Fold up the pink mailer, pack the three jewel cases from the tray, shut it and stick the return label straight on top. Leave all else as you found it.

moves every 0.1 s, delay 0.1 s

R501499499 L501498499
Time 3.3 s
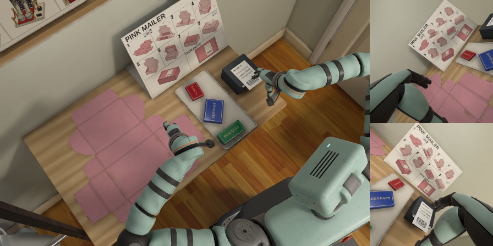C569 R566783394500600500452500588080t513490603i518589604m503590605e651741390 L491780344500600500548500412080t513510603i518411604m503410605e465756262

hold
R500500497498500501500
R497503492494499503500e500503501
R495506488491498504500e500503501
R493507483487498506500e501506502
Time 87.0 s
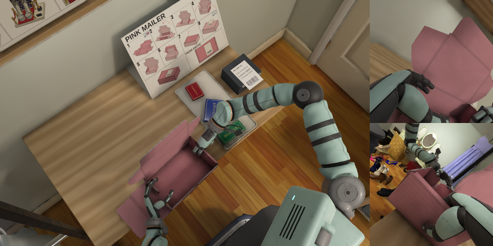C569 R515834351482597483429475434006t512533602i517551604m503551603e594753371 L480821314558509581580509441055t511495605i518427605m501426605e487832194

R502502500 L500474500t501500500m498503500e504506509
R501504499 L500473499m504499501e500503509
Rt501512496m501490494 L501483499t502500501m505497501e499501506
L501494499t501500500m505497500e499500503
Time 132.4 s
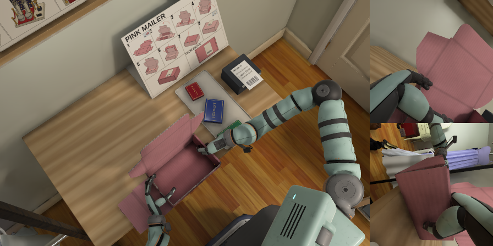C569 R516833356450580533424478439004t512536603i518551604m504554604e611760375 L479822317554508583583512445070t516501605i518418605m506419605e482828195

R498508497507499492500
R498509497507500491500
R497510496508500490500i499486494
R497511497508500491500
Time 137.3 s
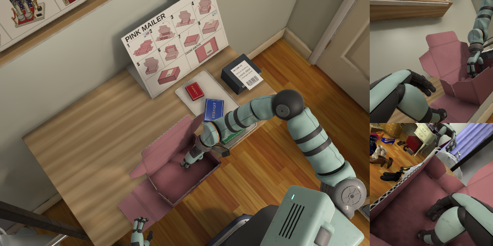C569 R506837340500600500415500447028t513519604i518559605m503560605e574739356 L466820277526575560533552421032t513482604i518439605m503435605e474773167

L488536476511506523500t501486497i500511498m500507499e525552484
Ri500501500 L488542480514506522500t500499500i500501500m500500501e528563491
L490541484513506520500t499505501i500496501m500500501e525555499
Rt501503500i500500501 L495525491507504512500i500493501e514531502
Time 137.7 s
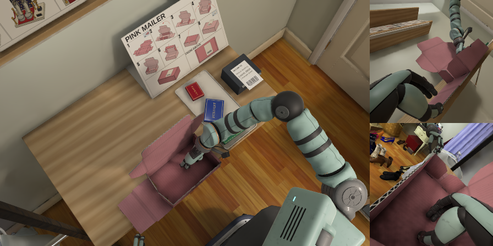C569 R505837340500600500415500448028t512517604i517558605m503559605e573740356 L460836267506569572504572431021t514476603i518444605m503440605e485792160

Rt501508499i500497500m500499500
Rt501511498i500495499m500498499 Lt500502500
Ri500496499 Li500499500
R502507500500500500500t501509499m500499500
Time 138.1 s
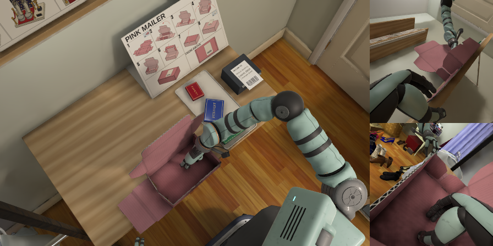C569 R506837340500600500415500448027t512518604i517557605m503558604e573740356 L460841266503567574498574433031t512483605i518439605m503439606e489800161

R501507500i500498500 L500499500
Rt501506500i500500501 L500506505
Rt501505500i500501501 L501517514
Ri500502501 L502525519500500501500
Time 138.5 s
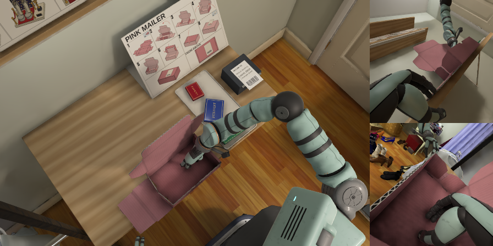C569 R506837340501600501415501448024t512519604i517554604m503558604e573740356 L460843267503567574498574433032t513483605i518438605m503439606e488801162

Rt501504500i500503501m500501501 L502527521
Rt501503500i500504501 L505514518m501497500
Ri500505501 L505488511m501496500
Rt501503500 L504470506m501497500
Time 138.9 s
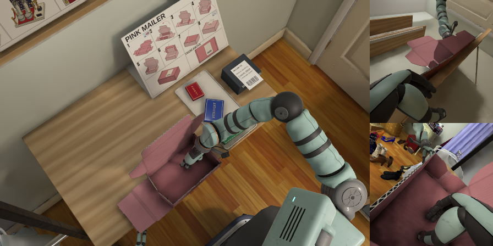C569 R506837340501600501415501448025t512518604i517554604m503557605e573740356 L460851275503566575498575434032t513483605i518438605m503439605e487811168

L506464505
Rt501502500 L509463508500501500500
Rm500501500 L512464512500502500500
L513466517500507500500
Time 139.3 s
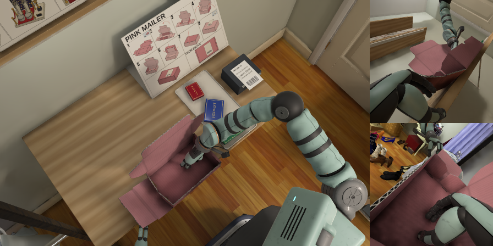C569 R506837340501600501415501448025t512518604i517554605m503558605e573740356 L464836278503567574497574433032t513483605i518438605m504438605e483802166

Rt501502500i500505501 L511470522501515500500
L508476525501521500500
L504482526500524500500m500500501
L502486526499524500500
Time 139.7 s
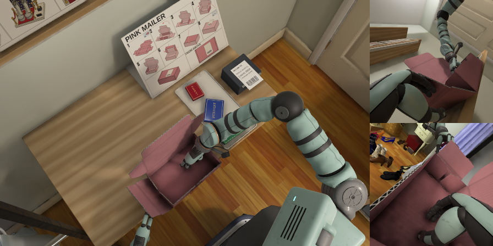C569 R506837340501600501415501448025t512518604i517555604m503558604e573740356 L468824287521567571480575436032t513483605i518439605m504437605e472793173

L502488528499524500500m500501500
L505489534498524501500
L510491542497523503500
L513495542493517506500m499500500
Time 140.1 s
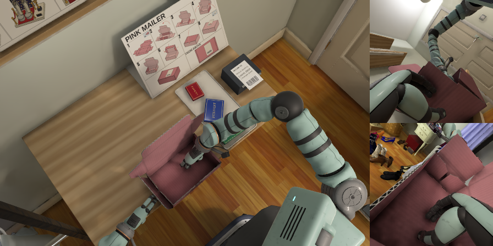C569 R506837340501600501415501448025t512518604i517554604m503558604e573740356 L471820301545568557458573447032t513483605i518439605m504439605e459791194

L512501536488510511500
L510505526486504515500
L508507519484501517500i500495501
L505507512483500518500m500498501
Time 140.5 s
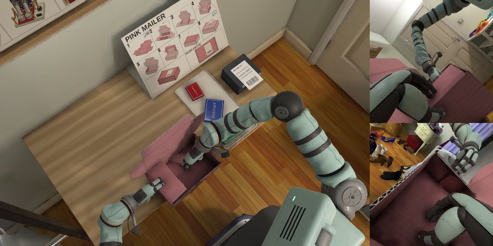C569 R506837340501600501415501448026t512518604i517555604m503558604e573740356 L475822314539584537439554442031t513483605i518439605m503440605e452787214

L503507508483499519500i500499500
L502507505485499519500i500501500
L502508504489499519500e499482516
L501509503496498519500
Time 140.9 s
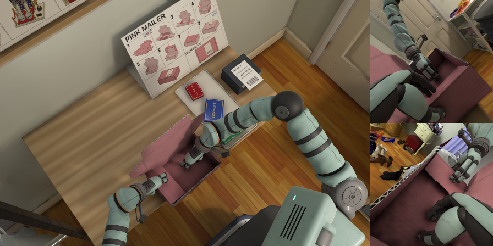C569 R506837340501600500415501448026t512519604i517555604m503559605e573740356 L476826316513598515429520433033t513483605i518438605m503437605e450775224

L501509501505498520500
L501508500511499521500
L500508500513499521500m501501500
L500509500513499521500
